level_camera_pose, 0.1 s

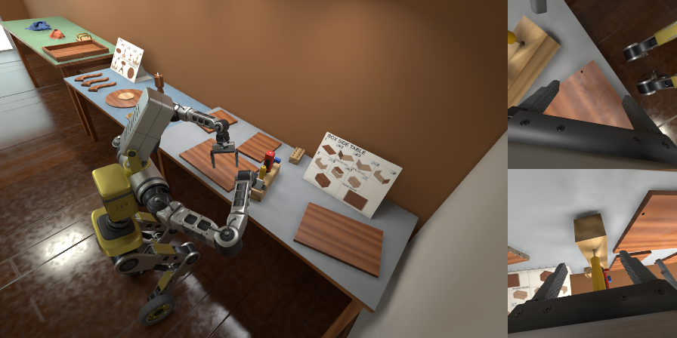R 92 901 901, 28 76 59, -90 0 43, 92. L -63 910 1039, 14 94 -32, -99 14 -2, 110. Base. Camera 1780, 6 66 75, 100 -9 0
R523725475528576559410500543092 L484727510514594468401514498110 B500500500

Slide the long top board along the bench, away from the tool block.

L494732510523590463405513471110
